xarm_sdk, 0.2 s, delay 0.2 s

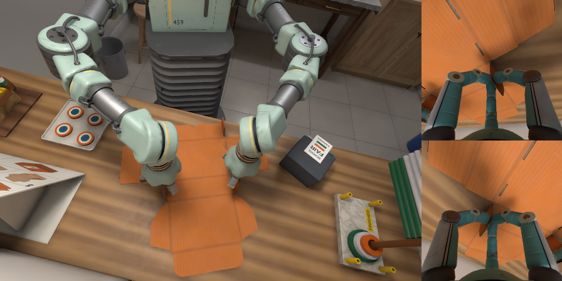R 623 -122 45, 0 0 -100, 1 100 0, 0, tips 0 -11 131, 5 4 132, -5 4 132. L 625 84 46, 0 0 -100, 1 100 0, 0, tips 0 11 132, 5 -4 131, -5 -4 132. Base. Camera 819 -81 633, -47 16 -87, 14 98 11
right.set_servo_cartesian([622.8, -121.7, 45.4, 179.9, -0.1, 179.4])
right.set_gripper_position(0)
right.move_thumb(0.0, -11.1, 131.5)
right.move_index(5.3, 3.8, 131.9)
right.move_middle(-4.9, 3.9, 131.7)
left.set_servo_cartesian([624.7, 84.1, 46.0, -180.0, -0.1, 179.6])
left.set_gripper_position(1)
left.move_thumb(0.0, 10.6, 131.7)
left.move_index(5.1, -4.3, 131.4)
left.move_middle(-5.4, -4.3, 131.6)
base.move(0.0, 0.0, 0.0)

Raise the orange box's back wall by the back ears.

right.set_servo_cartesian([624.1, -124.3, 44.2, 180.1, 0.0, 179.4])
right.set_gripper_position(73)
right.move_thumb(0.0, 4.2, 118.9)
right.move_index(-16.6, -10.1, 108.6)
right.move_middle(16.5, -8.9, 107.7)
left.set_servo_cartesian([626.2, 83.3, 45.3, -180.2, -0.1, 179.7])
left.set_gripper_position(70)
left.move_thumb(0.0, -5.6, 118.3)
left.move_index(-15.2, 9.3, 108.8)
left.move_middle(15.2, 9.3, 108.8)
base.move(-8.3, 10.6, -1.3)
